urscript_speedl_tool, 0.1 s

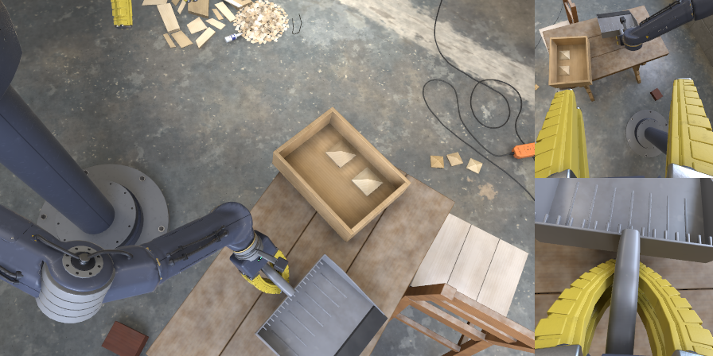R 54 1144 201, 47 79 -39, -65 1 -76, 0. L -174 667 594, 32 73 -60, -78 -15 -61, 110. Camera 1926, 2 92 39, 100 -2 0

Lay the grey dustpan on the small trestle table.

speedl(in_tool([-0.046, 0.010, 0.073, -0.04, -0.11, 0.07]), a=5) # right
rq_move(255) # right
speedl(in_tool([0.000, 0.000, 0.000, 0.00, 0.00, 0.00]), a=5) # left
rq_move(0) # left
